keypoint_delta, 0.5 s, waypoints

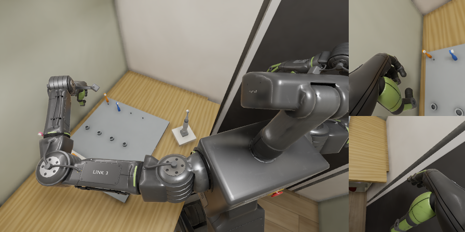R 458 498 537, 0 100 1, -57 0 82, 96, tips 15 -12 123, 21 106 124, 4 106 125, -13 107 122, -28 104 102. L -392 646 546, -12 99 -2, 13 0 -99, 14, tips 17 -26 106, 17 -68 108, 6 -43 74, -10 -40 66, -21 -39 60. Base. Camera 848, 4 81 58, 100 -5 0

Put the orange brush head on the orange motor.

R500500501 L526563635500498489482498474t500500500i499500499m500500500l500500500 B500500500
